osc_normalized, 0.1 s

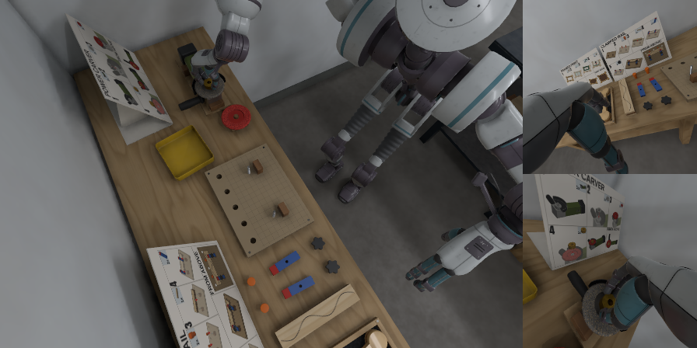R 538 -523 977, 0 -2 -100, 19 -98 2, 31, tips 24 30 153, 34 80 154, 8 83 154. L 550 381 1122, 0 0 -100, -100 0 0, 119, tips 21 14 152, 30 -130 154, 6 -130 154. Base. Camera 925 154 1868, -28 -27 -92, -72 69 1

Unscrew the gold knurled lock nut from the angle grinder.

[0.000, 0.002, -0.001, 0.000, -0.002, 0.297, 0.73, 0.003, -0.064, 0.025, 0.001, 0.029, 0.011, 0.000, 0.029, 0.012, 0.000, 0.000, 0.000, 0.000, 0.000, 0.000, -1.00, 0.000, 0.000, 0.000, 0.000, 0.000, 0.000, 0.000, 0.000, 0.000, 0.000, 0.000, 0.000]
